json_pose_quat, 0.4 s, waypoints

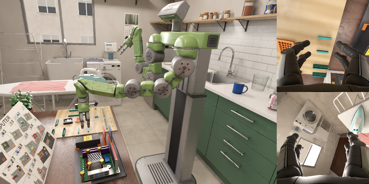R 222 -632 1230, 24 -75 -62, 74 56 -39, 126, tips 18 -74 147, 18 74 147, -18 74 147, -18 -74 147. L 619 -12 815, 0 1 -100, -11 99 1, 70, tips 19 43 146, 18 -43 147, -18 -43 147, -18 43 147. Base. Camera 583 984 1381, -29 -90 -34, -96 29 4
{"right": {"position": [0.222, -0.632, 1.230], "rotation": [0.276, 0.327, 0.838, -0.338], "gripper": 0.126, "thumb": [0.018, -0.074, 0.147], "index": [0.018, 0.074, 0.147], "middle": [-0.018, 0.074, 0.147], "ring": [-0.018, -0.074, 0.147]}, "left": {"position": [0.619, -0.012, 0.815], "rotation": [0.002, -0.055, 0.998, 0.004], "gripper": 0.070, "thumb": [0.019, 0.043, 0.146], "index": [0.018, -0.043, 0.147], "middle": [-0.018, -0.043, 0.147], "ring": [-0.018, 0.043, 0.147]}, "base": [0.000, 0.000, 0.000]}

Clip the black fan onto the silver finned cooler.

{"right": {"position": [0.220, -0.628, 1.233], "rotation": [0.278, 0.327, 0.837, -0.339]}, "left": {"position": [0.617, -0.010, 0.817], "rotation": [0.003, -0.055, 0.998, 0.002], "gripper": 0.071, "ring": [-0.018, 0.044, 0.147]}, "base": [0.029, -0.034, -0.001]}
